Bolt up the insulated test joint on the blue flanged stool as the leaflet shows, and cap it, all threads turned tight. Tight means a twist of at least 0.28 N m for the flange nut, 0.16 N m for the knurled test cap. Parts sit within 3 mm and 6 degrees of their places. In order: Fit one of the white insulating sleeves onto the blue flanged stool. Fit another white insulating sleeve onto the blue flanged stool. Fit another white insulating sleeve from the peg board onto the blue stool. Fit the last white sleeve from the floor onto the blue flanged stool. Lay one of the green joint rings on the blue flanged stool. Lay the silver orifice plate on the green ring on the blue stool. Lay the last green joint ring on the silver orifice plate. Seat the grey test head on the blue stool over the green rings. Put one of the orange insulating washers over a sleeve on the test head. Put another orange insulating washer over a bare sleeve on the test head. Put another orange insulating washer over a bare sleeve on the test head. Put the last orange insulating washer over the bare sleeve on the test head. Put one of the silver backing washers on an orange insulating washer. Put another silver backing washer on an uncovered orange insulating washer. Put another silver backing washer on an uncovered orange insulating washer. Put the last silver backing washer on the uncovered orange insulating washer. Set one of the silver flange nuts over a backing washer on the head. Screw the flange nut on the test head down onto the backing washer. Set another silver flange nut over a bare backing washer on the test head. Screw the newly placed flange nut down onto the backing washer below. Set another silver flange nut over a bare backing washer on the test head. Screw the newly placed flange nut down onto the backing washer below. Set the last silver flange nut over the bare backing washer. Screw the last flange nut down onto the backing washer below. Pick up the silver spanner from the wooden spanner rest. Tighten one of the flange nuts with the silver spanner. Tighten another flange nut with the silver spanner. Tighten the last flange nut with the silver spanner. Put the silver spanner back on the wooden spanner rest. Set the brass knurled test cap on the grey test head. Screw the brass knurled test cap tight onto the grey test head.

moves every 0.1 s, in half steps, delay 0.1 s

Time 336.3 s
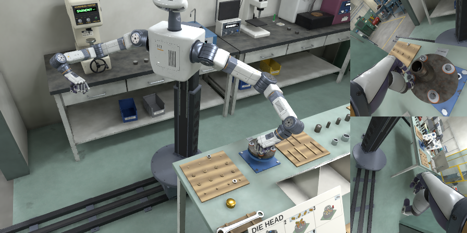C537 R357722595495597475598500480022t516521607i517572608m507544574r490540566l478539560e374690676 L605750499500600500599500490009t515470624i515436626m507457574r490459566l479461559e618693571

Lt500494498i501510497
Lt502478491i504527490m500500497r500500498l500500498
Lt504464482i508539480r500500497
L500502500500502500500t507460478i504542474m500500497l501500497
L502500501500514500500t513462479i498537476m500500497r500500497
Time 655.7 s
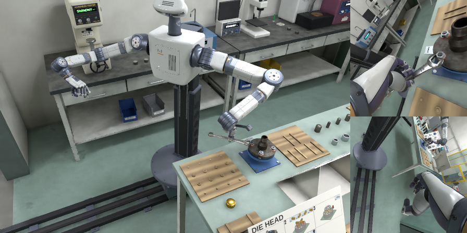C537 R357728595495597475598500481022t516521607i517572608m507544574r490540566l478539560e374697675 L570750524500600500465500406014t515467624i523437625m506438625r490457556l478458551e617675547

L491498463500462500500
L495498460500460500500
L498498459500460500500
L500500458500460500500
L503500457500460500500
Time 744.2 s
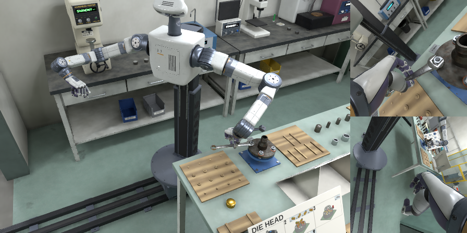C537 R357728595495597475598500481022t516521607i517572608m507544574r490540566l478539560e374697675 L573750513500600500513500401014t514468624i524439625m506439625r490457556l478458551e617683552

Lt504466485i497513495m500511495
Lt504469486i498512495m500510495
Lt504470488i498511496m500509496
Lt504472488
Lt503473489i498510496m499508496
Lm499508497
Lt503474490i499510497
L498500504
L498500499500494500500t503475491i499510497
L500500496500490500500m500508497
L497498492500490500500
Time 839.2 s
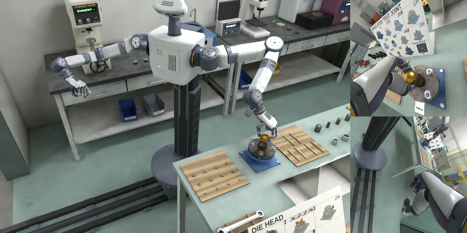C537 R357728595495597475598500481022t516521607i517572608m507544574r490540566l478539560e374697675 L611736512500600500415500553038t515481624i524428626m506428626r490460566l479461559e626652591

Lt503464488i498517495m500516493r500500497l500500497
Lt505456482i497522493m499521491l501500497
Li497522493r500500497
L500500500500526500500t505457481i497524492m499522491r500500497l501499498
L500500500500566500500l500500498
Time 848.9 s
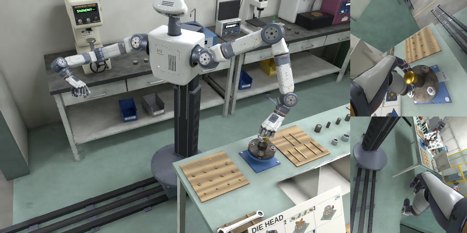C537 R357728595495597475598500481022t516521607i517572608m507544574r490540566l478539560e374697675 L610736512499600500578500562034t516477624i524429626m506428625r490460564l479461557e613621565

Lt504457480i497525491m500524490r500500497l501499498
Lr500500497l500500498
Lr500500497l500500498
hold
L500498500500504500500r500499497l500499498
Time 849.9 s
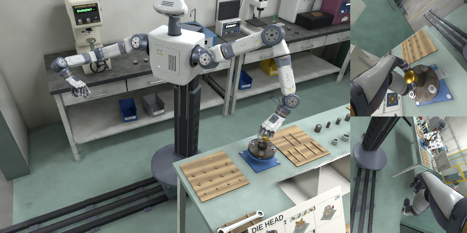C537 R357728595495597476598500481022t516521607i517572608m507544574r490540566l478539560e374697675 L611736512500600500585500553033t520477624i524429625m507429625r490458557l478459551e613622563

Lt499456481i497525492m499522491r500499499
hold
L498500504500510500500
L499500502500522500500
L499500502500526500500t498456481r500499500
hold
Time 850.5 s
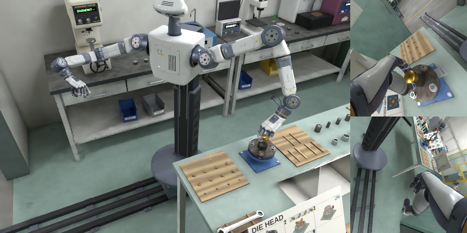C537 R357728595495597475598500480022t516521607i517572608m507544574r490540566l478539560e374697675 L611736511500600500589500546033t521477624i523429626m506430625r490458556l478458551e612623562

Lt495456480
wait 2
Lt497468489i499518495m500515495
Lt498490498i500506499m500505499
Lt500501500i500499500m500499500
Lt499503500i500497500m500497500
Lt499506500i500495500m500495500
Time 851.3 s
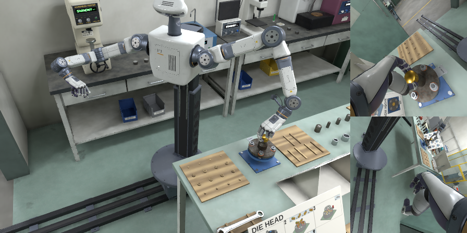C537 R357728595495597475598500481022t516521607i517572608m507544574r490540566l478539560e374697675 L611736511500600500591500542037t523479624i523427626m506428626r490457556l478458551e612623561

Lt496511499i500489499m500488499r500500503l500501501
Lt495508500i500493500m501489500r500502506l500502505
L500500500t495503500i500498500m500496500r500504505l500501504
Lt496499500m500502500r500502505l501501506
Li501502500r500501504
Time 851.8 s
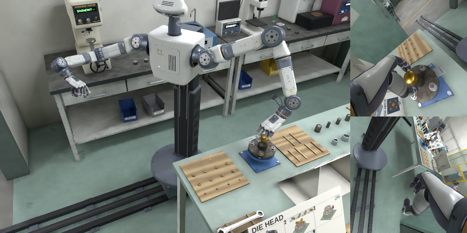C537 R357728595495597475598500481022t516521607i517572608m507544574r490540566l478539560e374697675 L610736512500600500591500541056t518489624i523418626m506417625r490459561l478460555e612624561

Lr500499503l501501504
Lr500500502
hold
hold
L500482500
L499458502i500499500m500499500
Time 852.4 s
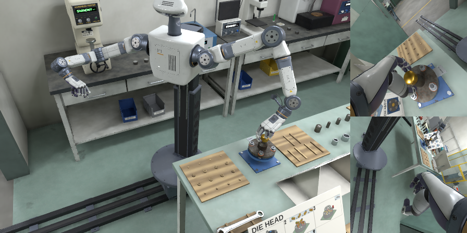C537 R357728595495597475598500481022t516521607i517572608m507544574r490540566l478539560e374697675 L610736512499600500591500541053t515487624i524420626m506420625r490460566l479461560e612623561

L493438523
L482436556t500501500
L473440585t500502500i500498500m500498500
L468446600t500501500i500499500m500499500
L469458592t500502500i500498500m500498500e468448571
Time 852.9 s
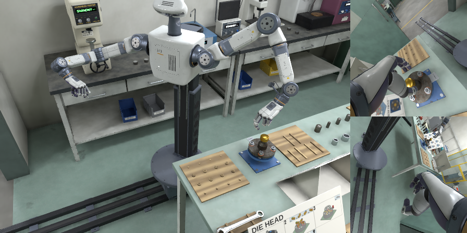C537 R356728595495597475598500480022t516521607i517572608m507544574r490540566l478539560e374697675 L606721526500600500591500541056t515489624i524418626m506418625r490460566l479461560e605608574

L477470571e473464556
L483478554e474472536
L485480546t500501500i500499500m500499500e452460475
L487482540e428452414
L489486532e424464381
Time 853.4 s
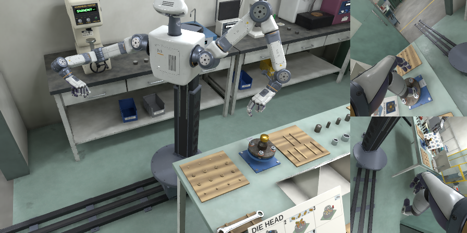C537 R357728595495597475598501480022t516521607i517572608m507544574r490540566l478539560e374697675 L602715541500600500591501541059t515490624i524416626m506416625r490460566l479461560e594598575

L492492516e451486417
Le479496461
hold
hold
L502500501
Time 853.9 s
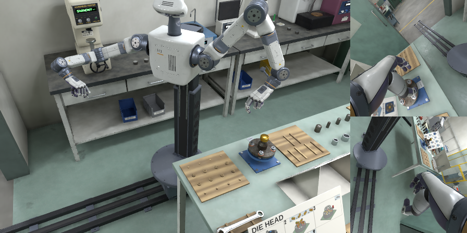C537 R357728595495597475598500481022t516521607i517572608m507544574r490540566l478539560e374697675 L601714543500600500591500541059t515490624i524416626m506416625r490460566l479461560e588596564

hold
hold
hold
hold
hold
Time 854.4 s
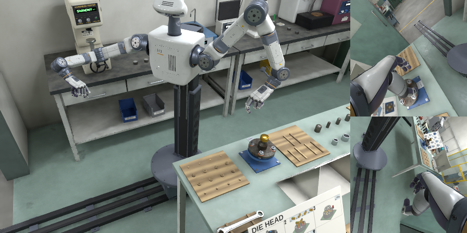C537 R357728595495597475598500481022t516521607i517572608m507544574r490540566l478539560e374697675 L601714543500600500591500541059t515490624i524416626m506416625r490460566l479461560e588596564

hold
hold
hold
hold
hold
hold
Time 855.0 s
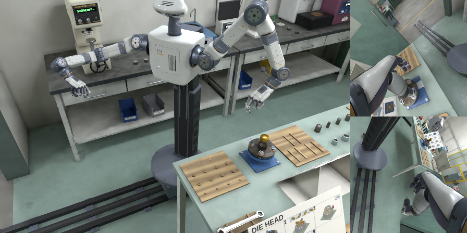C537 R357728595495597475598500481022t516521607i517572608m507544574r490540566l478539560e374697675 L601714543500600500591500541059t515490624i524416626m506416625r490460566l479461560e588596564

hold
hold
hold
hold
hold
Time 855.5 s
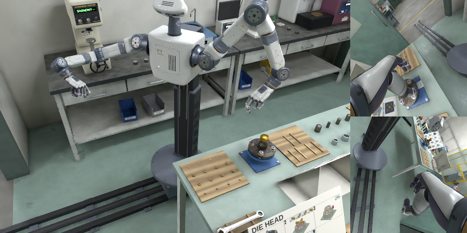C537 R356728595495597475598500481022t516521607i517572608m507544574r490540566l478539560e374697675 L601714543500600500591500541059t515490624i524416626m506416625r490460566l479461560e588596564

done
